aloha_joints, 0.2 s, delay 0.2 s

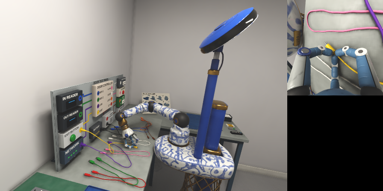R joints 47 89 84 106 120 -95 -110, 382 63 5, -53 12 -84, 82 -18 -54, 7, tips 0 -16 131, 9 4 132, -9 4 132. Torso joints 573. Base. Camera 137 1055 663, 19 -95 -24, -97 -22 8
[0.823, 1.557, 1.457, 1.846, 2.092, -1.650, -1.911, 0.05, 0.000, -0.016, 0.131, 0.009, 0.004, 0.132, -0.009, 0.004, 0.132, 0.573, 0.000, 0.000, 0.000]

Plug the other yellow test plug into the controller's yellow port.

[0.824, 1.538, 1.477, 1.849, 2.116, -1.662, -1.905, 0.00, 0.000, -0.012, 0.131, 0.002, 0.002, 0.128, -0.001, 0.000, 0.128, 0.573, 0.000, 0.000, 0.000]
